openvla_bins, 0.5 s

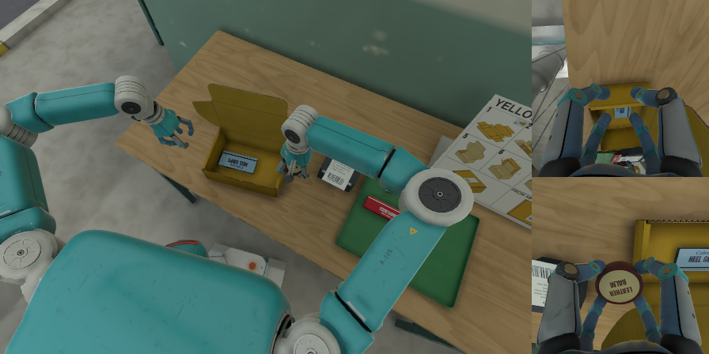R 85 -34 768, 3 38 93, -48 -81 34, 52, tips 0 -34 123, 32 0 123, 0 31 123, -33 0 122. L -260 -123 797, 27 32 91, -46 -79 41, 40, tips 0 26 123, 26 0 123, 0 -27 123, -26 0 123. Base. Camera 1632, -4 -38 -92

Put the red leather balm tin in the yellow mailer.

57 129 161 128 128 128 75 128 128 128 128 128 128 128 128 128 128 128 128 128 128 128 128 128 128 82 128 128 128 128 128 128 128 128 128 128 128 128 128 128 128
